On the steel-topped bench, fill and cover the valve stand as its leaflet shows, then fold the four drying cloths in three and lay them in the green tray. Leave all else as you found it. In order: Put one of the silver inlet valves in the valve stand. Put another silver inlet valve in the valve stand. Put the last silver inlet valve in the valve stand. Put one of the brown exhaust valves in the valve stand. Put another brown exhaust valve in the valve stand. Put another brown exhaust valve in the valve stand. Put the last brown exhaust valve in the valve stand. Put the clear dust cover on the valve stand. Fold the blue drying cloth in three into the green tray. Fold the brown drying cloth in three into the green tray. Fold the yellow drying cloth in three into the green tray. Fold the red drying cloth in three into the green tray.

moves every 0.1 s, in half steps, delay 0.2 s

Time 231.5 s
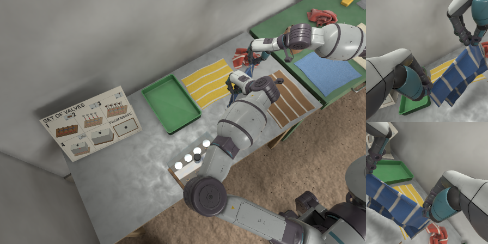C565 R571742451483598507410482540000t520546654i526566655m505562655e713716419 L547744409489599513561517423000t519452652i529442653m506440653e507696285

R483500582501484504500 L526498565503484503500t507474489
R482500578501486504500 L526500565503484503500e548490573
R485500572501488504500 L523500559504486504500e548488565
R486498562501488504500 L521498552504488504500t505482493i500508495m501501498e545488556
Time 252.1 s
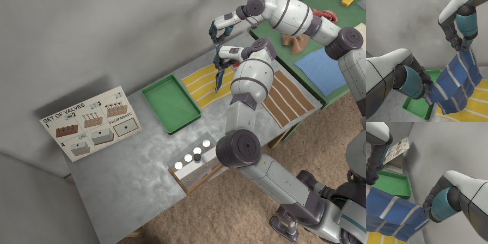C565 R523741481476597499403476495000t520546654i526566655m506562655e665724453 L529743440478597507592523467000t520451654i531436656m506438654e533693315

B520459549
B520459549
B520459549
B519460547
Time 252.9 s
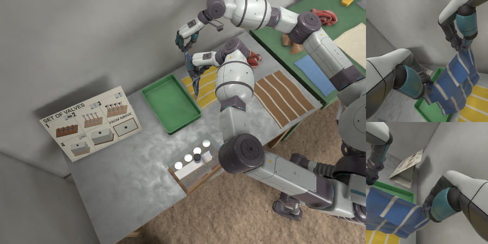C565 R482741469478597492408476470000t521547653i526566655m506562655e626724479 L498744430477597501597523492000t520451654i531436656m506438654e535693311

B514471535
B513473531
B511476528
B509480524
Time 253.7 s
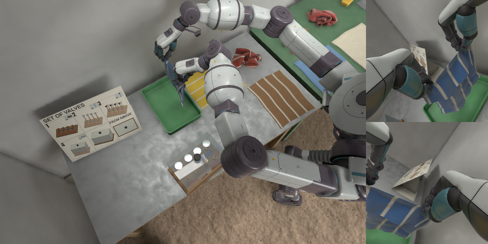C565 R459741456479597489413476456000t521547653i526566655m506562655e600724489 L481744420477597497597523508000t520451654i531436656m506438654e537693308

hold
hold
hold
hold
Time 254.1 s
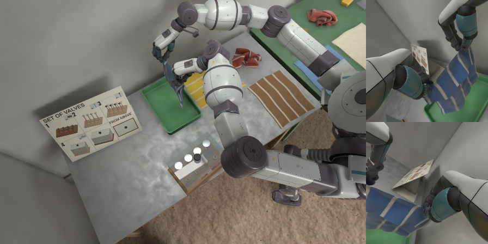C565 R458741455479597489414476455000t521547653i526566655m506562655e599724489 L481744420477597497597523509000t520451654i531436656m506438654e537693308

hold
hold
L500500500
hold
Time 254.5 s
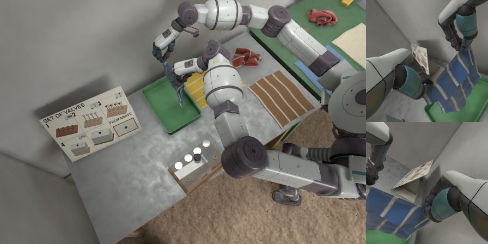C565 R458741455479597489414476455000t521547653i526566655m506562655e599724489 L481744420477597497597523509000t520451654i531436656m506438654e537693308

hold
hold
hold
hold
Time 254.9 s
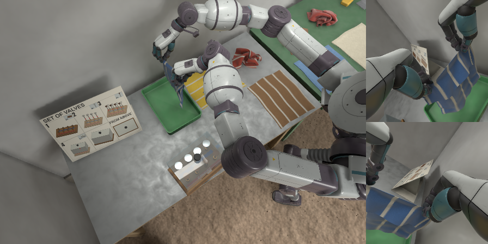C565 R459741455479597489414476455000t521547653i526566655m506562655e599724489 L481744420477597497597523509000t520451654i531436656m506438654e537693308

R500500500
hold
hold
hold
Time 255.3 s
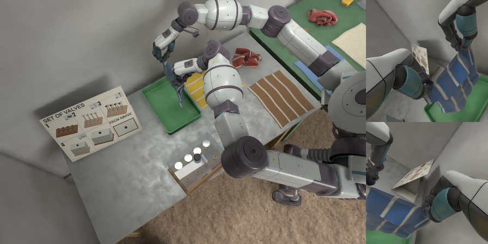C565 R459741455479597489414476455000t521547653i526566655m506562655e599724489 L481744420477597497597523509000t520451654i531436656m506438654e537693308

hold
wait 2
R504504501 L506504500
R510510501 L510510501
R516518501 L516518501
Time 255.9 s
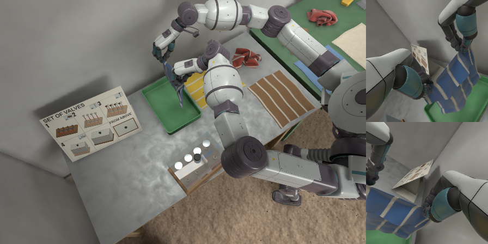C565 R459741455479597489414476455000t521547653i526566655m506562655e599724489 L481744420477597497597523509000t520451654i531436656m506438654e537693308

R518524501 L520522503500502500500
R518528501 L520526503
R518530501500498500500 L518528501
R516530501 L517530503
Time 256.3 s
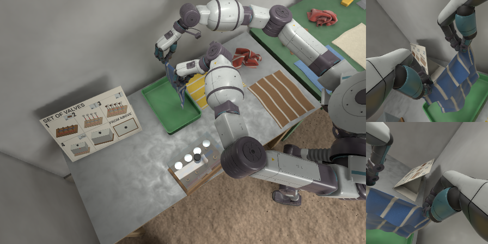C565 R462745456479597489414476455000t521547653i526566655m506562655e603726493 L484747420477597498597523508000t520451654i531436656m506438654e536694308

R513530501 L514530503e499504501
R508532500 L510532501500502500500
R506532500 L507530499
R500532497e507510504 L500532494
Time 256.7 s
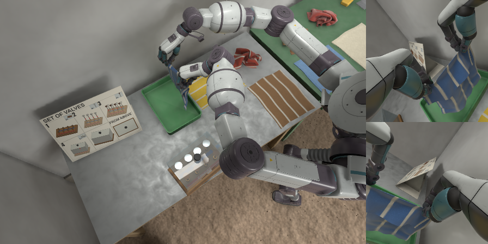C565 R465751456479597489414476455000t521547653i526566655m506562655e605730495 L487753421477597498597523508000t520451654i531436656m506438654e536696309

R494532494e497508500 L494530494
R489530492e493510496 L489530492
R484528490e486510492 L484528490500500500500
R479522487 L479520487
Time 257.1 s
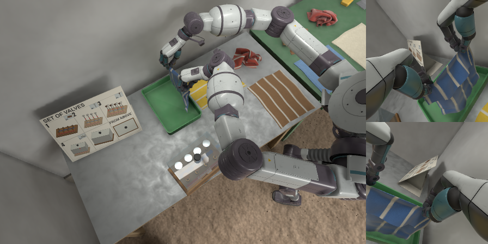C565 R464757455479597489414476455000t521547653i526566655m506562655e605732495 L487759420476597498597524507000t520451654i531436656m506438654e534699308

R477522486 L479520484
R476516484 L476516482
R475512483 L475514483
R473510482 L475510483
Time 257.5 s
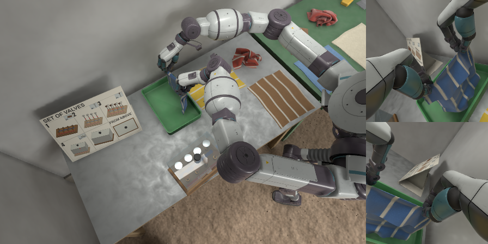C565 R460762452479597489414476455000t521547653i526566655m506562655e601733493 L483764417476597498597524507000t520451654i531436656m506438654e533702305

R472510483 L475510483e497504486
R473508485 L473508482e499500487
R475508483 L473506482
R477506486 L476502484
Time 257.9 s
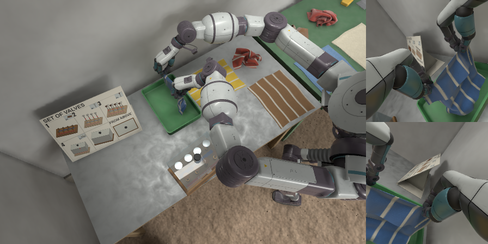C565 R455764449479597489414476455000t521547653i526566655m506562655e596734488 L477766414477597498597524507000t520451654i531436656m506438654e532703303

R480504486 L480502486
R484502490 L486502489
R490500493 L490502493
R494500497
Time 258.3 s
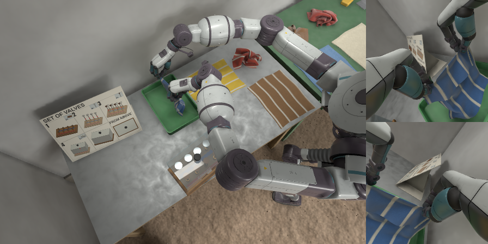C565 R450765446479597489414476455000t521547653i526566655m506562655e592735485 L473767411477597498597524507000t520451654i531436656m506438654e532704300

hold
hold
hold
hold
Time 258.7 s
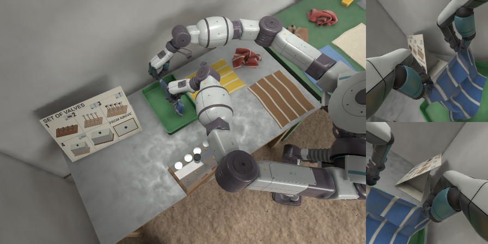C565 R449765445479597489414476455000t521547653i526566655m506562655e592735484 L472767410476597498597524507000t520451654i531436656m506438654e532704300

hold
R497500500 L499500499500496503500
R496500499499496501500 L496500499499490504500
R494500497499494501500 L496500499499484507500
R494500500500492500500 L496500501497478508500
R494498500500492500500 L496500501497474511500e507492549
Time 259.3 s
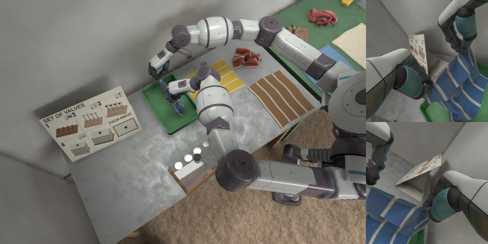C565 R449765445479597488415476453000t521547653i526566655m506562655e591736484 L471767410475597496596526511000t520451654i531436656m506438654e532704302

R493498499500490500500 L496498501496470513500
R493500499500488500500 L496496501494468514500
R493498499500488500500 L496500501496468513500
R493500499500492500500 L493502501496476510500
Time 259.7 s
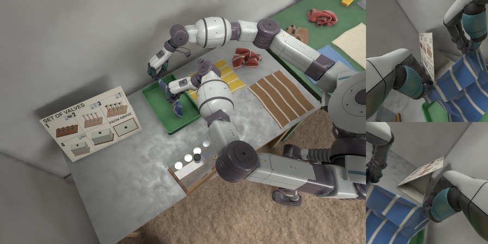C565 R448765445479597487418476448000t521547653i526566655m506562655e588737481 L470767410469594490590533528000t520451654i531436656m506438654e533703312

R492498497500494500500 L493500501497484506500
R493496496 L493498499497492503500
R494498497 L493498496
R493498499 L494500497
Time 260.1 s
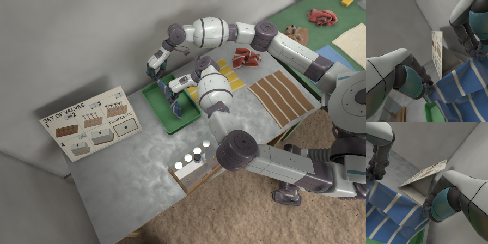C565 R446764444480597485421475443000t521547653i526566655m506562655e585737478 L469766410465592483583539541000t520451654i531436656m506438654e534705319

R493500499 L493500499
R492500497 L493500499
Re496494496 L493500499
R494500497 L496500499
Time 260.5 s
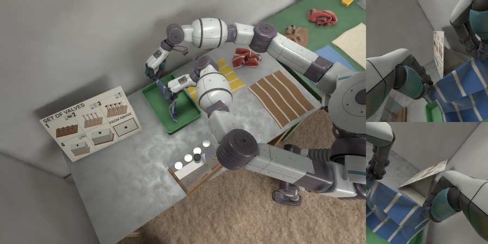C565 R445764444480597486421476443000t521547653i526566655m506562655e584737477 L467766409465592482582539541000t520451654i531436656m506438654e534705319

hold
R497500500 L499500499
hold
R499502499
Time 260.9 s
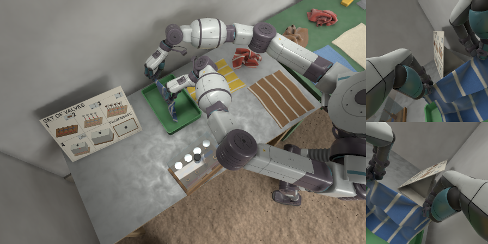C565 R444764444480597486421476443000t521547653i526566655m506562655e583737476 L467766409465592482582539541000t520451654i531436656m506438654e534705319

hold
R500500500
hold
hold
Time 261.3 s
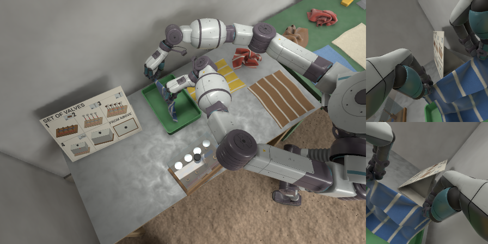C565 R444764444480597486421476443000t521547653i526566655m506562655e583737476 L466767409465592482582539541000t520451654i531436656m506438654e534705319

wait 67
R500496500 L500496500
R501492501 L501492501e503492503
R506488503 L504486501e506484503
R507484504 L507484504
R510480504 L511480506
R510478504 L513478507
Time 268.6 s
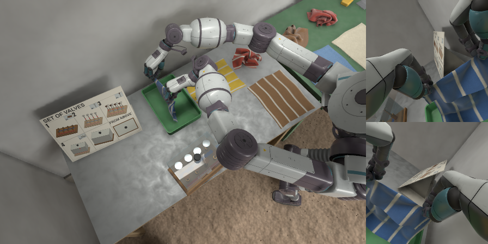C565 R444763444480597486421476443000t521547653i526566655m506562655e584736477 L467765409465592482582539541000t520451654i531436656m506438654e535703319

R513478507 L513476507
R514478508 L516478510
R518480510 L520482511
R520484511500498500500 L521484513500498500500
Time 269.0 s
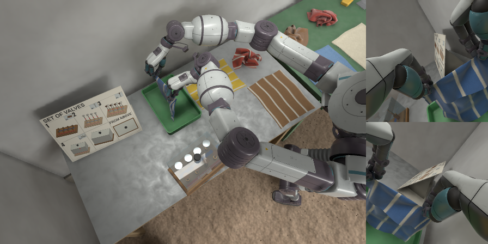C565 R447759445480597486421476443000t521547653i526566655m506562655e586734479 L469760410465592482582539541000t520451654i531436656m506438654e535701320

R521488513 L523488511
R520490511499496499500 L523492514500498500500
R521494513 L525496514500498500500
R523498514500498500500e520496520 L525498514500496500500e507494518
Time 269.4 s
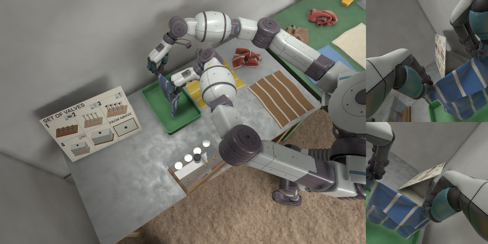C565 R451755447480597486422475443000t521547653i526566655m506562655e589733482 L474757413465592482582539542000t520451654i531436656m506438654e536700322

R524502513500498500500e523496520 L527500515e509494520
R524502513 L525502517500498500500e507496518
R520504511500498500500 L523504514
R516506510 L520506511
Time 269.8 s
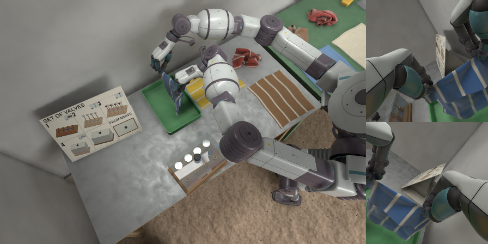C565 R455755450480597485423475441000t521547653i526566655m506562655e593733486 L479757416465592481581539543000t520451654i531436656m506438654e538699326

R514504508 L516506510
R513504507 L513504507
R508502506 L508502506
R504502504 L507502504
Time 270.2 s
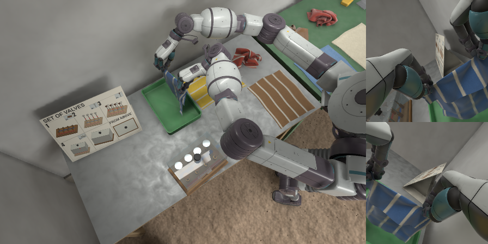C565 R459756452480597485423475441000t521547653i526566655m506562655e596734489 L483758418465592481581539543000t520451654i531436656m506438654e538700328

R503502500
hold
hold
hold
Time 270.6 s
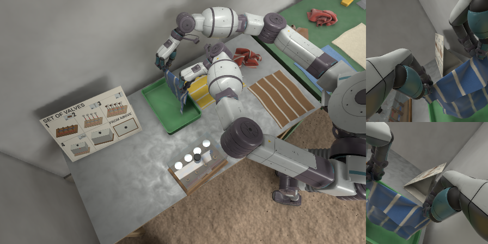C565 R460757452480597485423475441000t521547653i526566655m506562655e597734489 L484759419465592481581539543000t520451654i531436656m506438654e538700328

hold
hold
hold
hold
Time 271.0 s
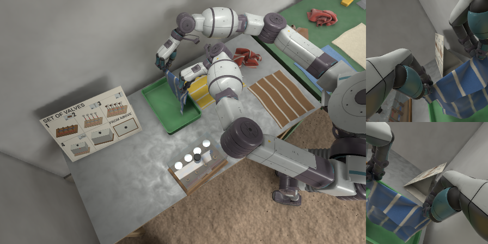C565 R460757452480597485423476441000t521547653i526566655m506562655e597734489 L484759419465592481581539543000t520451654i531436656m506438654e538700328

hold
hold
hold
hold
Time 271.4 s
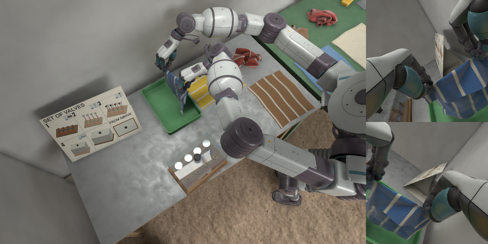C565 R460757452480597485423476441000t521547653i526566655m506562655e597734489 L484759419465592481581539543000t520451654i531436656m506438654e538700328

hold
hold
hold
hold
